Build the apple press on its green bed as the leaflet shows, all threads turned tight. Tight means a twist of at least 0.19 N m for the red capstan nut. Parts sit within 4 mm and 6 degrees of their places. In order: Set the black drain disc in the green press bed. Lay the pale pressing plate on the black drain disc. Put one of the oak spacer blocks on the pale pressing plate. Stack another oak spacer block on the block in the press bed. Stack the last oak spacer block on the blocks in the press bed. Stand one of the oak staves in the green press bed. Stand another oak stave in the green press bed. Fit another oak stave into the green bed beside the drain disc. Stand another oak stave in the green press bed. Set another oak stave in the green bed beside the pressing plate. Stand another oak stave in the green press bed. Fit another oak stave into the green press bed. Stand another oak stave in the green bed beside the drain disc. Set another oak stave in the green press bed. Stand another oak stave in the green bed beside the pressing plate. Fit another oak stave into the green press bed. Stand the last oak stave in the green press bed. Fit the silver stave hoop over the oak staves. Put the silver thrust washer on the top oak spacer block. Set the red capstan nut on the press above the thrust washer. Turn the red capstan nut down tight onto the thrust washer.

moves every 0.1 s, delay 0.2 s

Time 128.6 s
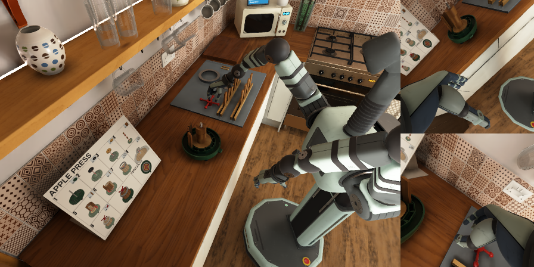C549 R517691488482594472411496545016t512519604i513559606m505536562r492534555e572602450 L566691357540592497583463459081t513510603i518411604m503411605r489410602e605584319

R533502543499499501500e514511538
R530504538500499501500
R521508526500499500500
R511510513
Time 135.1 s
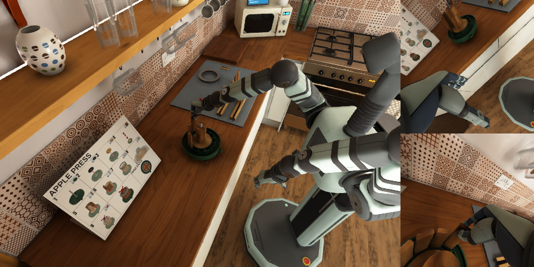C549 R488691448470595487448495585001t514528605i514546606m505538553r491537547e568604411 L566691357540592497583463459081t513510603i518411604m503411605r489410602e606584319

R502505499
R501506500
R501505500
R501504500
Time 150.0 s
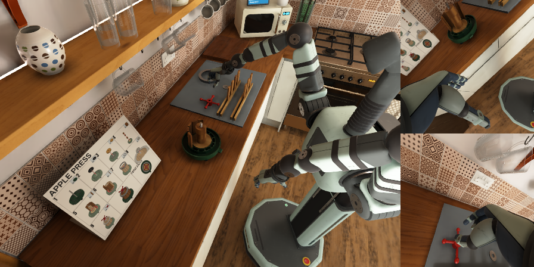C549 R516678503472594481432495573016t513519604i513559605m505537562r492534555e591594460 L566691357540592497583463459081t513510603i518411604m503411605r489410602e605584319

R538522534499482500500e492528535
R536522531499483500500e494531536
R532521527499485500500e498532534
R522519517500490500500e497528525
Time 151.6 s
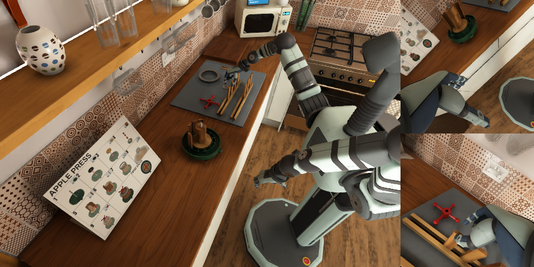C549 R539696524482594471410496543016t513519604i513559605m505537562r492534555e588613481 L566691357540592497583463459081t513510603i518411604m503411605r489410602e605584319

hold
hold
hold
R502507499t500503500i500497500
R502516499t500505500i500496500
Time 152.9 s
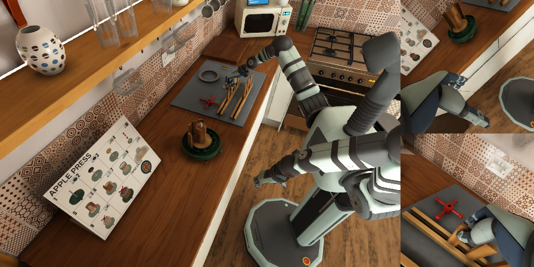C549 R539704524482594471410496543002t513528604i514549606m505537562r492534555e587617483 L566691357540592497583463459081t513510603i518411604m503411605r489410602e605584319

Rt500504498i500495498r500500499
Rt500508497i501491496m500500497r500500497
Ri501492497
Rt501509497i501492497
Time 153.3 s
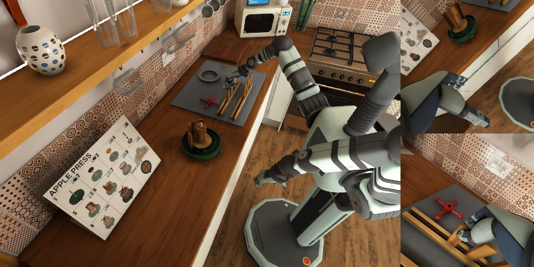C549 R539704524482594471410496543001t513529604i513547605m505537562r492534554e587617483 L566691357540592497583463459081t513510603i518411604m503411605r489410602e605584319

R501491499m500500497r500500498
R501478499r500500498
R499469496500496500500m500500497r500500498
R495471491500489500500m500500497r500500498
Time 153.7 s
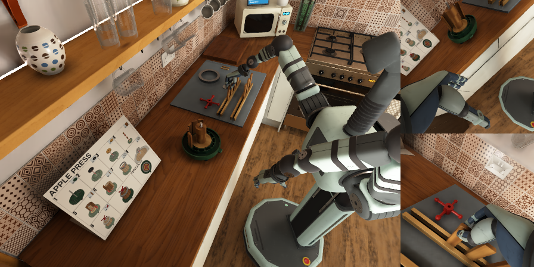C549 R539700524482594471410496543000t513529604i513547605m506537558r492534551e588615482 L566691357540592497583462459081t513510603i518411604m503411605r489410602e605584319

R488479484500483500500
R481490477500480500500m500500498r500500498
R477496472500480500500m500500498r499501498
R475498469500480500500
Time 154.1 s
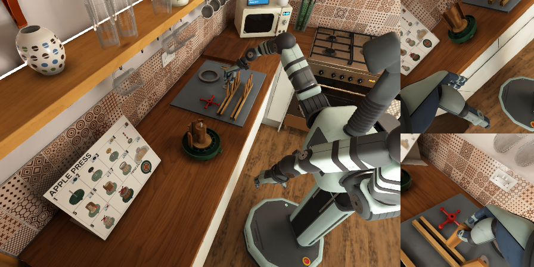C549 R534691518488594468403496523000t513529604i513547605m506537555r492534549e588613481 L566691357540592497583463459081t513510603i518411604m503411605r489410602e605584319

R475497468500480500500
R476497468500480500500
R479497467500480500500m500501499r500501499
R481498467500480500500
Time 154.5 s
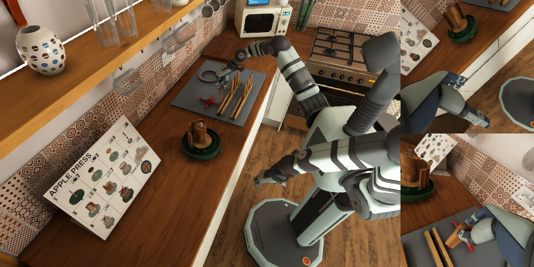C549 R524691506498594466400496494000t513529604i513547605m506537553r491535548e583617480 L565691357540592497583462459081t513510603i518411604m503411605r489410602e605584319

R483498466500480500500
R486498465500481500500e491507499
R489497463499481500500
R491496462499480500500
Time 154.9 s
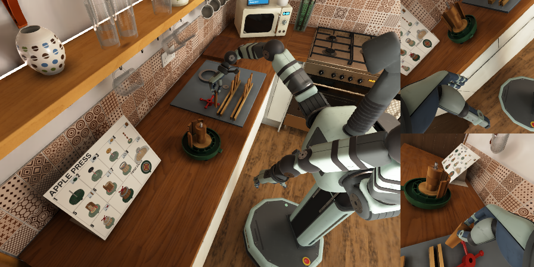C549 R516691492508594467406497466001t513529604i513547605m506538553r491536547e578620479 L565691357540592497583463459081t513510603i518411604m503411605r489410602e605584319

R494497462500480500500e491505495
R497498461500480500500
R499497460500481500500
R501497460500481500500e490498489
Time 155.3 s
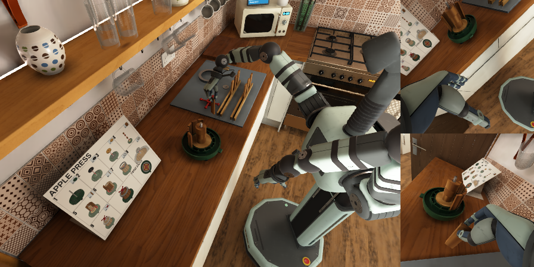C549 R513690476517594471420496441001t513529604i513547605m506538553r491536547e574621477 L566691357540592497583462459081t513510603i518411604m503411605r489410602e606585319

R502497459499480500500
R503497459499480500500
R499499461500482500500e488503488
R493499464500484500500e488508491
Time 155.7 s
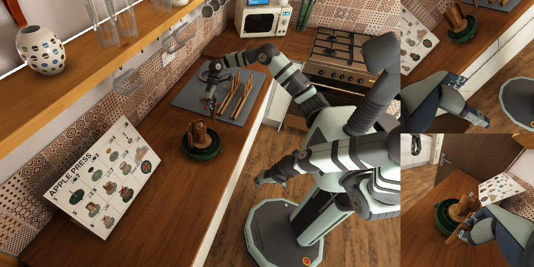C549 R513689460525594476439496421001t513529604i513547605m506538553r491536547e569620471 L566691357540592497583463459081t513510603i518411604m503411605r489410602e605584319

R488500472500489500500
R484501483500495500500
R487502491
hold
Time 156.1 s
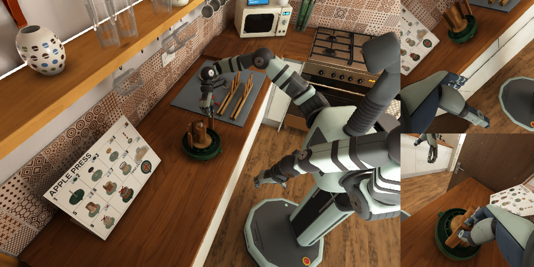C549 R508689449529594481454496412001t513529604i513547605m506538553r491536547e564625469 L566691357540592497583463459081t513510603i518411604m503411605r489410602e605584319

R500499498500500501500
R502498499
hold
hold
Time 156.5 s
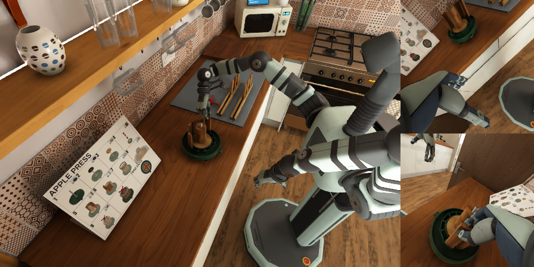C549 R506689448528594481454496412001t513529604i513547605m506538553r491536547e563626469 L566691357540592497583463459081t513510603i518411604m503411605r489410602e606584319

hold
hold
hold
hold
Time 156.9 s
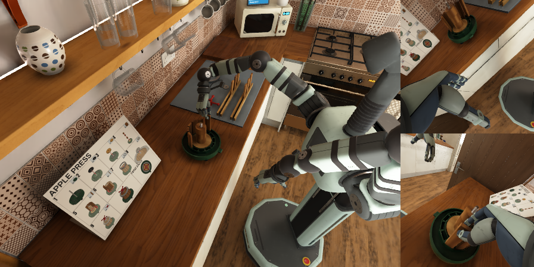C549 R506690448528594481453496412001t513529604i513547605m506538553r491536547e563626469 L566691357540592497583462459081t513510603i518411604m503411605r489410602e605584319

hold
R503499498
hold
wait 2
R501500498
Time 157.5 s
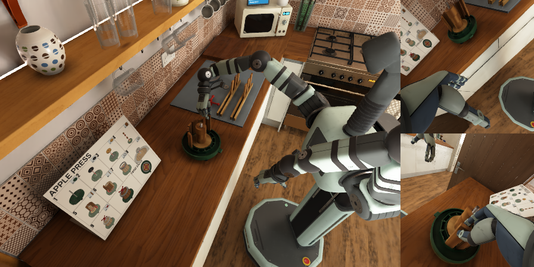C549 R506690448528594481453496412001t513529604i513547605m506538553r491536547e563626468 L566691357540592497583463459081t513510603i518411604m503411605r489410602e605584319

R500501496501501501500
R499501494501502502500
R500500494501502502500
R500501495501502501500
